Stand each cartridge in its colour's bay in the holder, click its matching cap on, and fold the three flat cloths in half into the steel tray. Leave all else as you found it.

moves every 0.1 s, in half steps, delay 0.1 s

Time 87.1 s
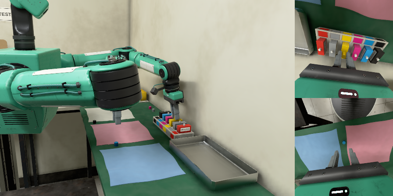C514 R471579475500600500466500594034e481523382 L535589513518598503467503594015e472527588

L498504502
L498504502
L498506500
L498508500
L498510502e500500498
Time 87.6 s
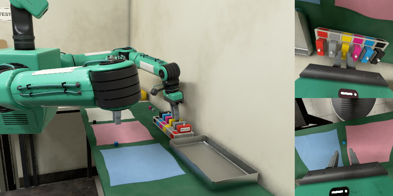C514 R471579475500600500466500594034e481524382 L535590513518598503467503594015e472527588

L498512502
L498514500
hold
hold
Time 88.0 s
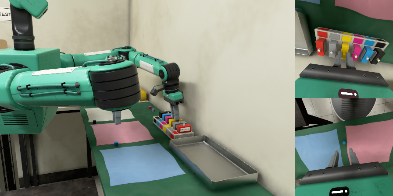C514 R471579475500600500466500594034e481524382 L535590513519598504467503594015e472526588

hold
L498512502
L498508502
L498502502
L498498500
L498494500
L498492500
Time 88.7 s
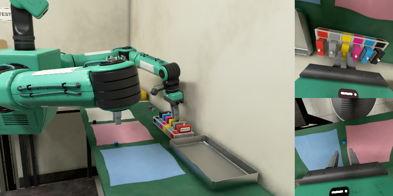C514 R471579475500600500466500594034e481524382 L535589513518598503467503594015e472526588

L498492502
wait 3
L498498500500500500510
L498498500500500500506
hold
hold
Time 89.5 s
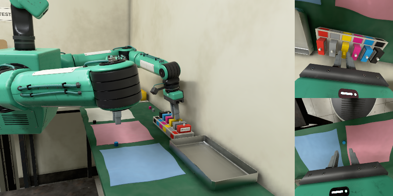C514 R471579475500600500466500594034e481524382 L535588513518598503467503594015e472526588

hold
hold
hold
hold
L498500502499500504500
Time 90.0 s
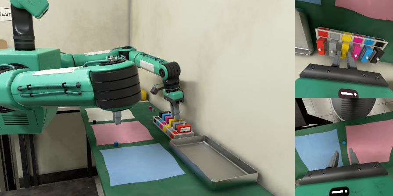C514 R471579475500600500466500594034e481524382 L535589513518598503467503594021e472526588

L496500501497500508500
L496500499494500515500
L498502500493500521500
L498502500493500517500
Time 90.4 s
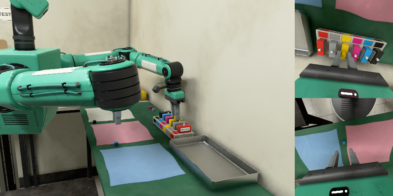C514 R471579475500600500466500594034e481524382 L535589513506600499467503594021e473528587

L498500500496500512500
hold
L498498502500500502500
hold
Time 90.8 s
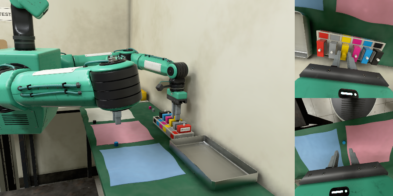C514 R471579475500600500466500594034e481524382 L535589513502600498467503594021e474529586

hold
L498500500500500500479
hold
hold
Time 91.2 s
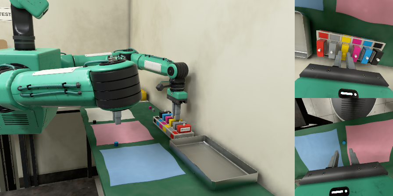C514 R471579475500600500466500594034e481524382 L535589513502600498467503594015e474530586

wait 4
L498500500
L498502500
L498504502
L498506502
L498508500
L498510500
L498512502
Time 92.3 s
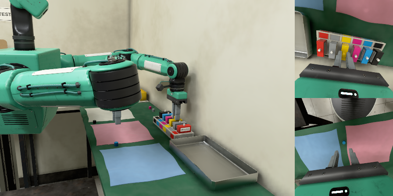C514 R471579475500600500466500594034e481524382 L535590513502600498467503594015e474530586

hold
L498514502
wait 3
L498510500
L498508500
L498506500
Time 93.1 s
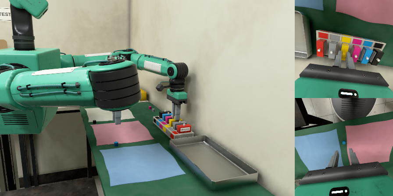C514 R471579475500600500466500594034e481524382 L535590513502600498467503594015e474530586

L498502500
L498498500
L498496500
L498494500
L496492499
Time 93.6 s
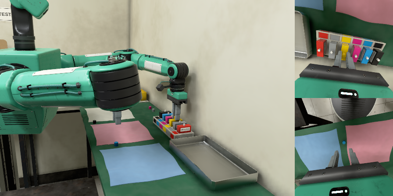C514 R471579475500600500466500594034e481524382 L535590513501600498466502594015e474530586

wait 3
L498500500
hold
L498502500
hold
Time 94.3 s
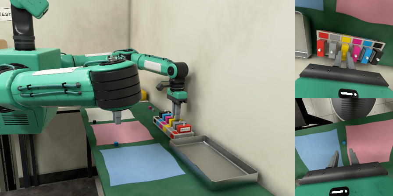C514 R471579475500600500466500594034e481524382 L535589513502600498467502594015e474530586

hold
hold
L498498502500500500510
L498498502500500500507
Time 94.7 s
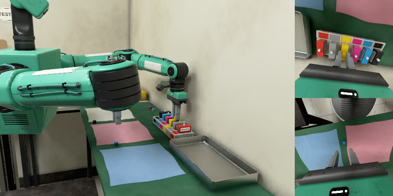C514 R471579475500600500466500594034e481524382 L535590513501600498467502594016e474530586

hold
L498498500
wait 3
L498492502
L498482502
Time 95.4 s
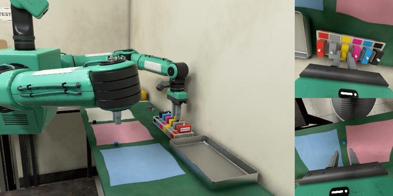C514 R471579475500600500466500594034e481524382 L535590513501600498467502594022e474530586

L498466502e498480498
L495456507
L486462536500500498500
L477480569500500498503
